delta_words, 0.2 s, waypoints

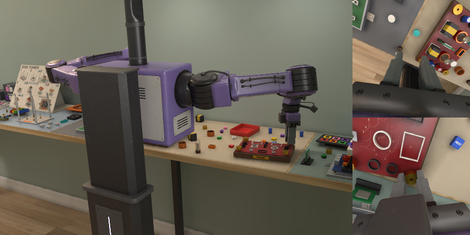R 433 550 1492, 0 100 -1, -2 1 100, 22. L -204 417 1758, 0 100 0, 97 0 -23, 32. Base. Camera 600, -1 28 96, 100 5 0

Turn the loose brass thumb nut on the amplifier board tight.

R right 1 away 1 cw 39 close 22 L away 1 tipaway 0 B500500500
